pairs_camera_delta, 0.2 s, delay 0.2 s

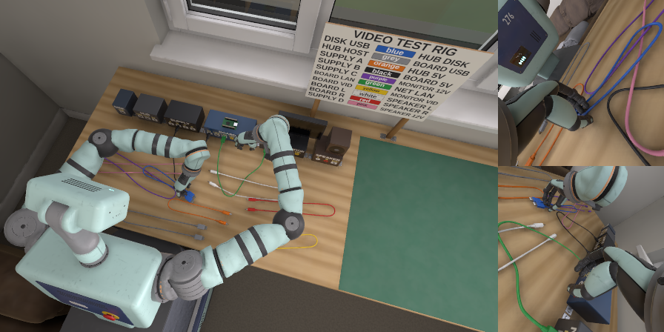R -10 -68 1043, 2 32 95, -96 -24 11, 24, tips 13 22 104, 20 58 105, 6 57 105. L -238 86 1066, 1 38 92, 61 -74 30, 12, tips 13 -27 104, 20 -51 105, 6 -51 105. Base. Camera 1792, -1 -38 -93

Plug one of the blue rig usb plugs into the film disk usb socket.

R: position x=+0 y=+0 z=+0 grip=+1 thumb thumb_x=+0 thumb_y=+0 thumb_z=+0 index index_x=+0 index_y=+0 index_z=+0 middle middle_x=+0 middle_y=+1 middle_z=+0 | L: position x=+0 y=+1 z=+3 rotation rx=+0.1 ry=+0.1 rz=+0.0 grip=-1 thumb thumb_x=+0 thumb_y=-1 thumb_z=+0 index index_x=+0 index_y=+0 index_z=+0 middle middle_x=+0 middle_y=+0 middle_z=+0 | base forward=+0 left=+0 turn_left=+0.0
